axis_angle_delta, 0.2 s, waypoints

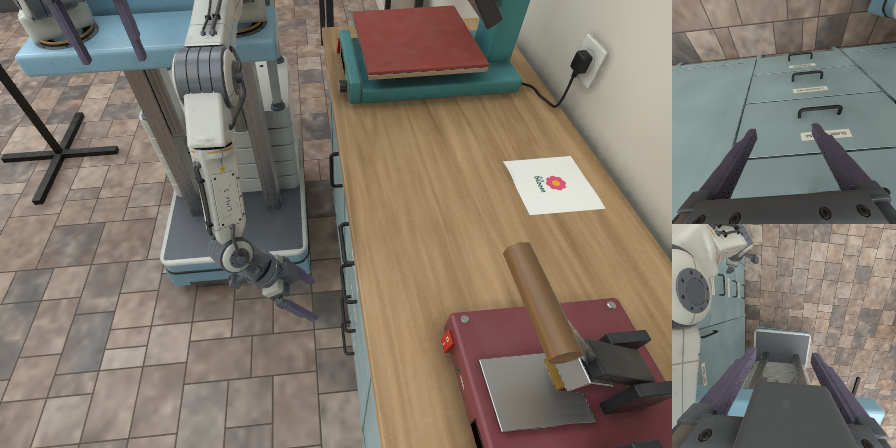R 530 9 1119, 0 0 -100, 0 -100 0, 80. L 771 295 658, 0 53 -85, -100 0 0, 80. Camera 1198 329 1465, -61 4 -79, 9 100 -2

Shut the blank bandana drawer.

done
